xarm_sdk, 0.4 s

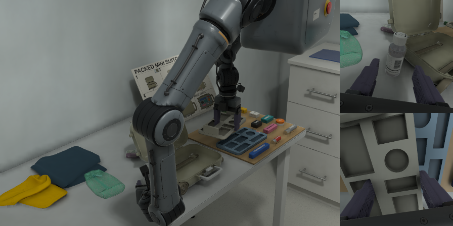R 301 -238 87, 0 0 -100, -100 0 0, 78. L 335 246 65, 62 -74 -28, -77 -64 0, 59. Base. Camera -423 1209 877, 52 -75 -41, -83 -56 -4
right.set_servo_cartesian([300.7, -237.7, 87.0, -179.8, -0.1, -89.7])
right.set_gripper_position(701)
left.set_servo_cartesian([334.8, 245.7, 65.4, 179.7, -73.9, -49.8])
left.set_gripper_position(538)
base.move(0.0, 0.0, 0.0)

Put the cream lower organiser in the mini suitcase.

right.set_servo_cartesian([265.5, -150.1, 90.9, -180.0, -0.3, -93.5])
right.set_gripper_position(633)
left.set_servo_cartesian([335.2, 246.3, 65.6, 179.8, -73.9, -49.8])
base.move(0.0, 0.1, 0.0)
